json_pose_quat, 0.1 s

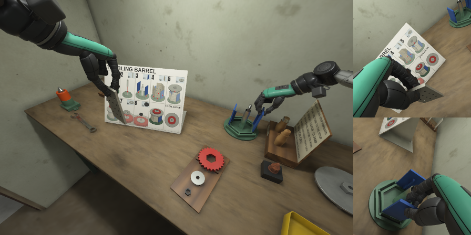R 575 -377 135, 1 3 -100, 55 83 3, 1, tips 15 40 125, 25 55 126, 6 56 125, -10 43 56, -22 41 51. L 429 171 325, 1 0 -100, -86 50 0, 1, tips 14 -38 125, 24 -53 126, 7 -56 126, -10 -43 56, -22 -42 51. Base. Head 0 36. Camera 126 0 494, 75 0 -66, 0 -100 0
{"right": {"position": [0.575, -0.377, 0.135], "rotation": [0.001, 0.289, 0.957, 0.014], "gripper": 0.001, "thumb": [0.015, 0.040, 0.125], "index": [0.025, 0.055, 0.126], "middle": [0.006, 0.056, 0.125], "ring": [-0.010, 0.043, 0.056], "little": [-0.022, 0.041, 0.051]}, "left": {"position": [0.429, 0.171, 0.325], "rotation": [0.003, -0.498, 0.867, -0.001], "gripper": 0.001, "thumb": [0.014, -0.038, 0.125], "index": [0.024, -0.053, 0.126], "middle": [0.007, -0.056, 0.126], "ring": [-0.010, -0.043, 0.056], "little": [-0.022, -0.042, 0.051]}, "base": [0.000, 0.000, 0.000], "head": [-0.001, 0.629]}

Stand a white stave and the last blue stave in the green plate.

{"right": {"position": [0.576, -0.380, 0.134], "rotation": [-0.005, 0.285, 0.958, 0.010], "gripper": 0.000, "thumb": [0.017, 0.054, 0.120], "index": [0.023, 0.047, 0.123], "middle": [0.005, 0.049, 0.121], "little": [-0.021, 0.041, 0.051]}, "left": {"position": [0.429, 0.170, 0.326], "gripper": 0.000, "thumb": [0.018, -0.052, 0.121], "index": [0.022, -0.043, 0.122], "middle": [0.006, -0.050, 0.123], "ring": [-0.011, -0.043, 0.055], "little": [-0.021, -0.042, 0.051]}}
